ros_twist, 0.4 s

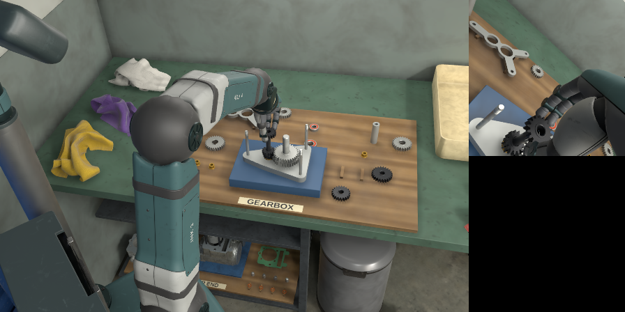R 487 304 143, 1 -1 -100, 82 58 0, 32, tips 15 21 125, 24 68 126, 6 68 125. Base. Camera -69 -478 930, 37 64 -67, 83 -55 -7

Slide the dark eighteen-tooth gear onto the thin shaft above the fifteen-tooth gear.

twist: {linear: {x: 0.000, y: 0.000, z: -0.086}, angular: {x: 0.00, y: 0.00, z: 0.00}}
gripper: {position: 0.017}
thumb: {thumb_x: 0.000, thumb_y: 0.000, thumb_z: 0.000}
index: {index_x: 0.000, index_y: 0.000, index_z: 0.000}
middle: {middle_x: 0.000, middle_y: 0.000, middle_z: 0.000}
cmd_vel: {linear: {x: 0.000, y: 0.000}, angular: {z: 0.000}}
